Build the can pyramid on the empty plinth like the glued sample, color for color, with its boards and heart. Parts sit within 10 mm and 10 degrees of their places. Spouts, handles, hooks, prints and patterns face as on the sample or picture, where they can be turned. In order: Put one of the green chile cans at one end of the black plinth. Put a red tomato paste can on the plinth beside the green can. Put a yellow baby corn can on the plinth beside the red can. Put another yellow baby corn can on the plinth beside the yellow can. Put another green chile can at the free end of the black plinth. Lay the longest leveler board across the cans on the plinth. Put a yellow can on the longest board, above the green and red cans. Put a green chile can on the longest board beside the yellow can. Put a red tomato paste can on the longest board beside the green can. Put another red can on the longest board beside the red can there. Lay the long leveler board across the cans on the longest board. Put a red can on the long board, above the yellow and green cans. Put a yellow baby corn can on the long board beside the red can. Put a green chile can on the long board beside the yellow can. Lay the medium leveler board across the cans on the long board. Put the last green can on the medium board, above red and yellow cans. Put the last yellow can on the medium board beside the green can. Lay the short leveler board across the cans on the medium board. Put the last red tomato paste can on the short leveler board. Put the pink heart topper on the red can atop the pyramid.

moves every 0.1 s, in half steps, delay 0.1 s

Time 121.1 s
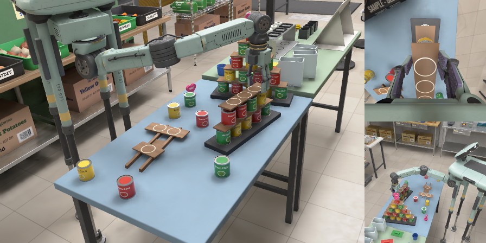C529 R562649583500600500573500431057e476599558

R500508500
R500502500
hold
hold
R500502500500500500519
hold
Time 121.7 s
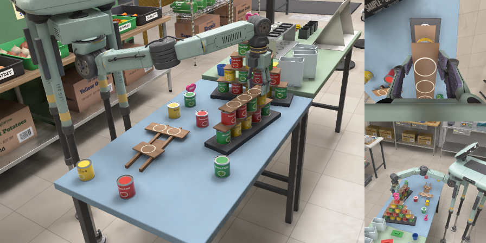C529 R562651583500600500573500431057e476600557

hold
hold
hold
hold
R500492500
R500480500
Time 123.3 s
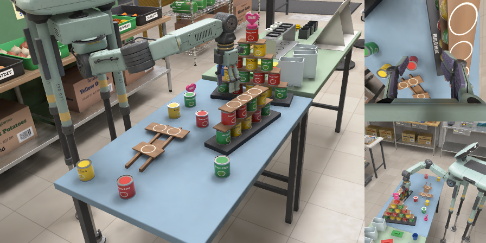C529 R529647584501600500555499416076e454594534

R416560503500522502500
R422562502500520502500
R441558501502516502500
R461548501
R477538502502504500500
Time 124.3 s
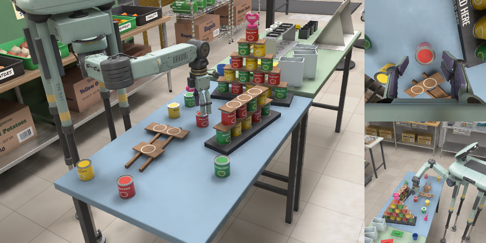C529 R506668585500600500537500407076e440602523

R500514500
R502528500
R502538502
R500542500
R498534500
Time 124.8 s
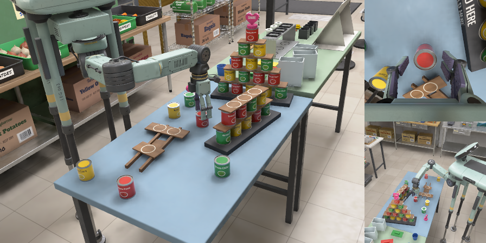C529 R506675585500600500537500407076e441604523

R500522500
hold
R500502500
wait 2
R500500500500500500460
R500500500500500500460
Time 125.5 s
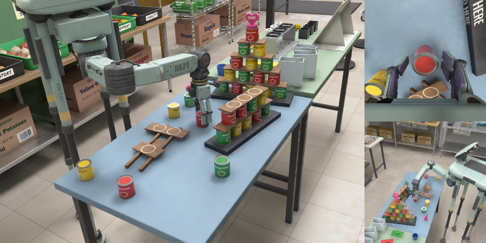C529 R506679585500600500537500407076e441606522

R500500500500500500460
R500500500500500500460
R500500500500500500460
R500500500500500500460
R500500500500500500490
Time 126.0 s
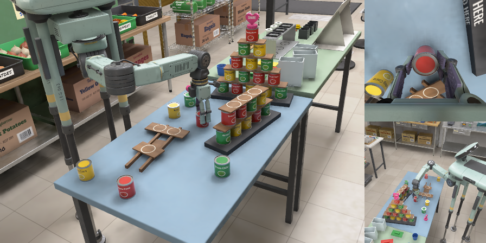C529 R506679585500600500537500407053e441606522

R500500500500500500490
R500498500500500500490
R500484500
R502466500
R513440498498496500500
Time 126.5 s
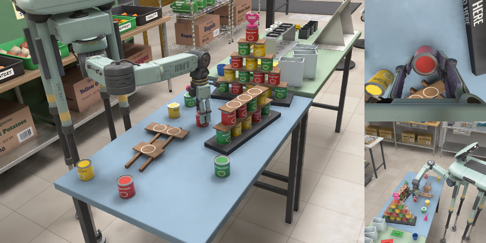C529 R506677585500600500537500407052e441606523

R527420497500494500500
R545410496500488502500
R562410495500482500500
R570412495500478500500
R570416493500478500500
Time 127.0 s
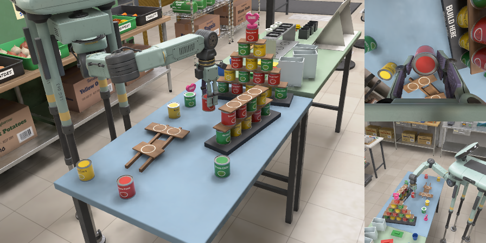C529 R515657584500600500545500411052e445597527

R574418493498478500500
R580422494498478498500
R587434494500478498500
R591446490500480498500
R598468489498480498500
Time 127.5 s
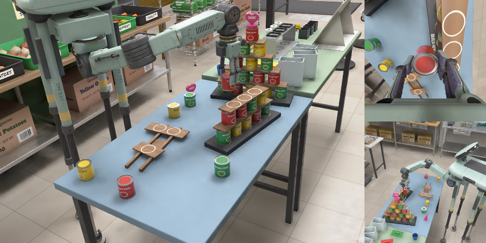C529 R536636582499600501562501422052e458590539

R598492489498482498500
R579514492498488498500
R554528494498494498500
R527528497
R511522498
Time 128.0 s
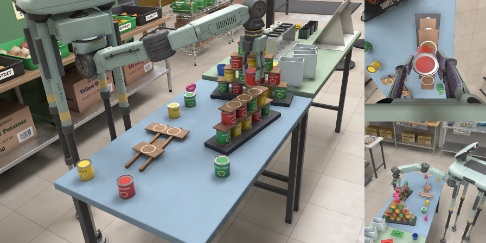C529 R558634580499600501572501431052e473592556

R502512498
R500504498
R500500500
hold
R500500500
R500510500
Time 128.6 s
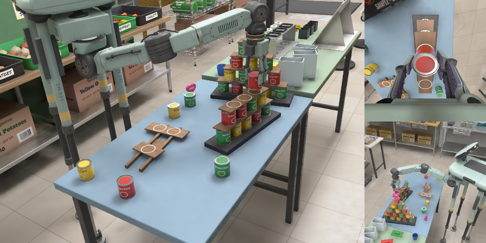C529 R559637580500600500572500431052e474594556

R500520500
R500522500
R500514500
R498508500
hold
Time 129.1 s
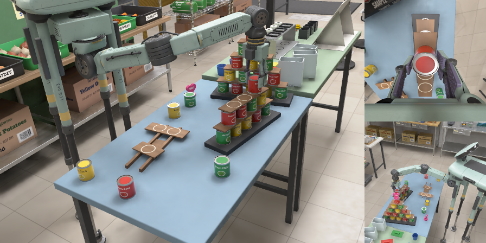C529 R559641580500600500572500431052e474596555

hold
hold
R500502500498500500524
hold
hold
hold
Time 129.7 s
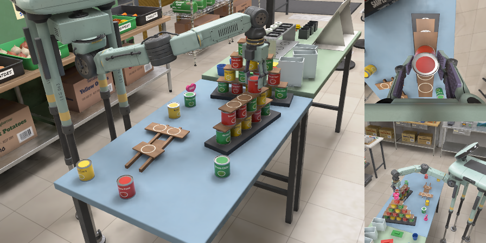C529 R559642580500600500572499431056e473596554

hold
hold
R500492500
R500476500
R496458501
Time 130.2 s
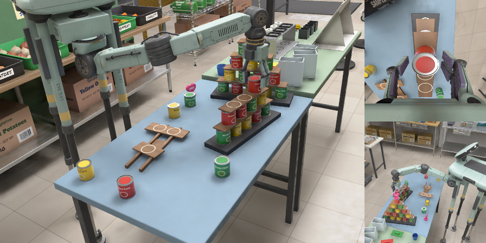C529 R559641580500600500572499431076e473595554

R489442504
R467446512500498500500
R437460521
R416484527500496502500
R402502533502492502500
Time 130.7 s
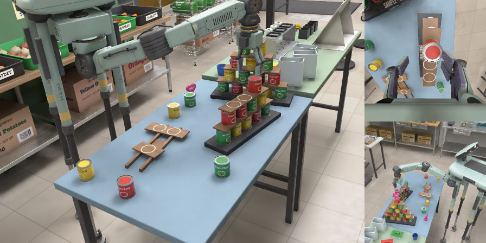C529 R549629583501600499573499432076e466588549

R398516536502492502500e444506439
R398524534502492502500
R400532535502492502500
R404538533502492502500
R406546534502492502500
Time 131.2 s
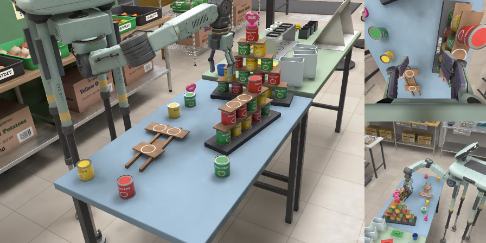C529 R525633591501600499578499437076e455589537

R409552532502492502500
R411556532502492502500
R413556533502494502500
R411558532502492502500
R411558530500492502500
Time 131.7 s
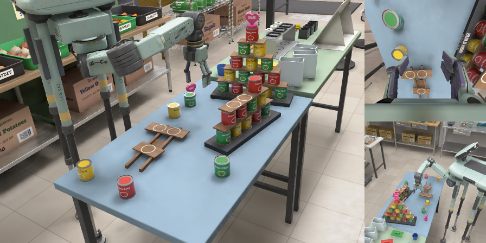C529 R501647600501600500582499442076e446593529

R415560529500492500500
R422560528502494500500
R433556522502496502500
R452546518e501524492
R474534511
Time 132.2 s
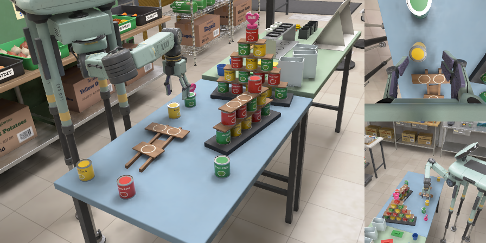C529 R480662607500600499585499447076e442598525

R487526506
R494516501
hold
hold
hold
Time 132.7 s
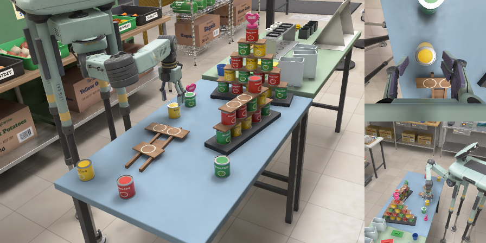C529 R476668608500600500585500447076e443601525

R502514500
R502528500
R500540500
R498542500
R500534500
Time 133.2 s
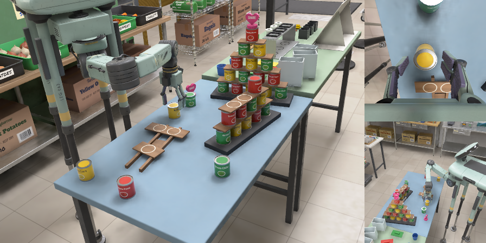C529 R476675608500600500585500447076e444603525

R500520500
R500510500
hold
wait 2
R500500500500500500460
R500500500500500500460
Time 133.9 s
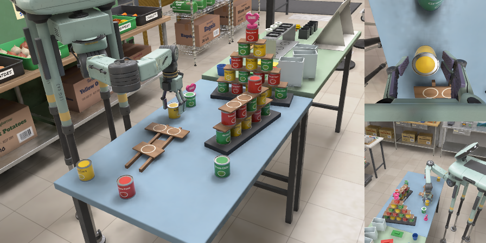C529 R476679608500600500585500448076e445606525

R500500500500500500460
R500500500500500500460
R500500500500500500460
R500500500500500500460
R500500500500500500490
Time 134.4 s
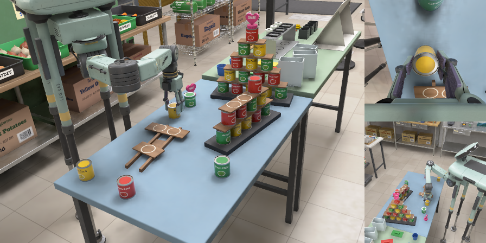C529 R476679608500600500585500448053e445606525

R500500500500500500490
R500500500500500500490
hold
R500490500
R500476500
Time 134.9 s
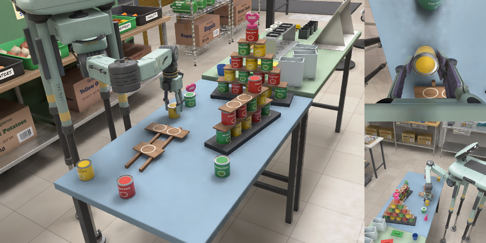C529 R476679608500600500585500448052e445606525

R509454496
R523432486
R541422475500502500500
R559424466500506500500
R570430460500508500500
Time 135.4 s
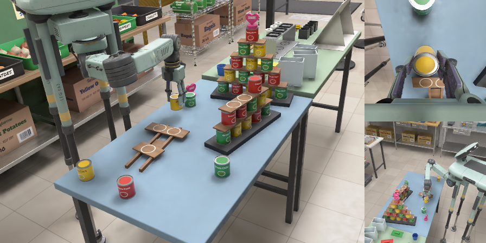C529 R481665606500600500585500447052e442599524

R577436455500508500500
R582436454500508500500
R582436454498508500500e514482513
R580436454498508498500e518484515
R580438454498508498500
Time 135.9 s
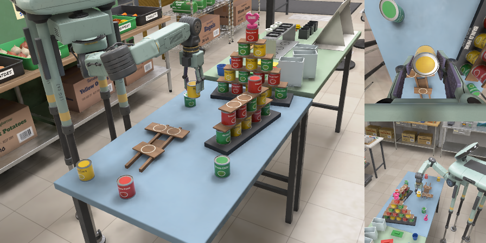C529 R501647594499600500581501441052e442594526

R582442452498508498500
R584450452500508498500
R591460450500508500500
R591472448498508500500
R595486446498508498500
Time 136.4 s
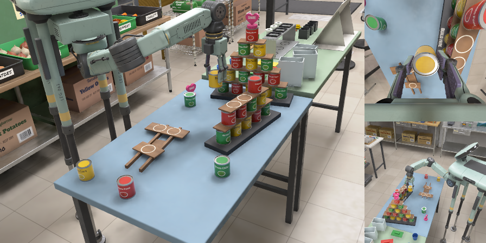C529 R523633581499600501576501435052e450590532

R593500448498506498500
R579516456498504498500
R557526468
R536528480498502498500
R518524491
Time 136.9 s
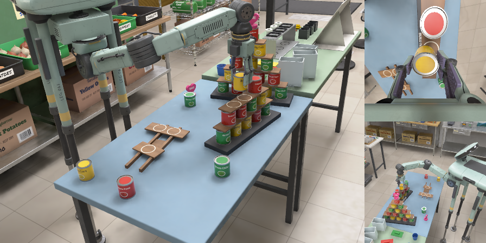C529 R545634569499600501573501432052e461592541

R506516499
hold
hold
R500500500
hold
R500506500
